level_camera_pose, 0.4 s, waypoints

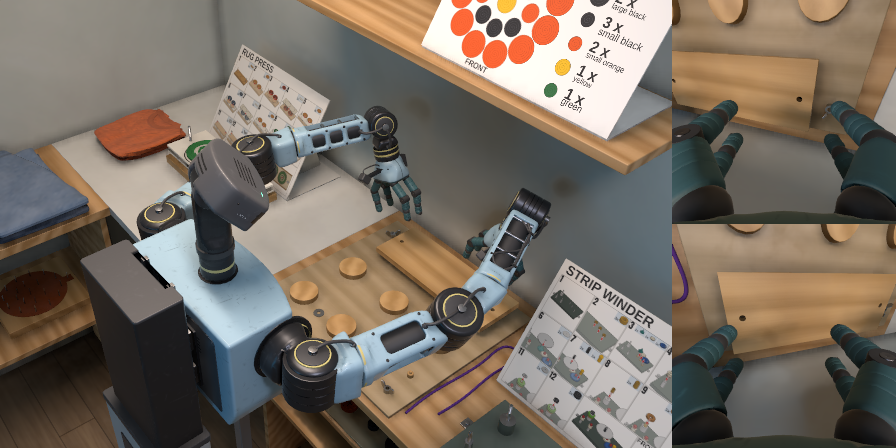R 347 1112 1238, -18 94 28, -61 -33 72, 86, tips 19 -51 131, 19 51 131, -19 51 131, -19 -51 131. L 162 1112 1449, 23 95 -22, -60 32 73, 86, tips 19 51 131, 19 -51 131, -19 -51 131, -19 51 131. Base. Camera 1257, 1 63 78, 100 -1 0
R587778560482594528439467572086t500500500i500500500m500500500r500500500 L540778612523595478440532573086t500500500i500500500m500500500r500500500 B500500500

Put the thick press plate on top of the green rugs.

R586778560482594528439467572086 L540778613523595477440532573086r500501500 B504490491
